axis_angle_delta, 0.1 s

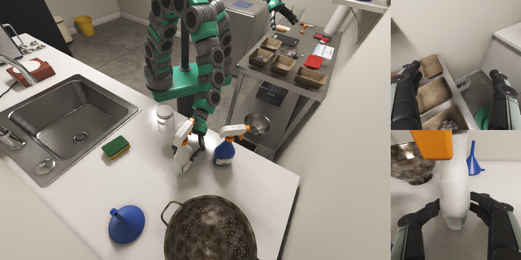R 680 -298 88, 61 -65 -45, -74 -68 -1, 44, tips 0 -31 145, 12 31 146, -12 30 146. L 234 474 293, 84 9 -53, 5 -99 -10, 126, tips 0 75 145, 12 -74 147, -12 -74 147. Camera 996 -427 659, -56 29 -78, 41 91 5

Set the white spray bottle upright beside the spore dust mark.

right position: -3.6 3.2 0.0; rotation: 0.02 0.69 -0.72 0.4; gripper: 2.9; thumb: 0.0 2.9 -1.0; index: 0.0 -2.4 -0.7; middle: 0.0 -2.4 -0.7
left position: 0.0 0.0 0.0
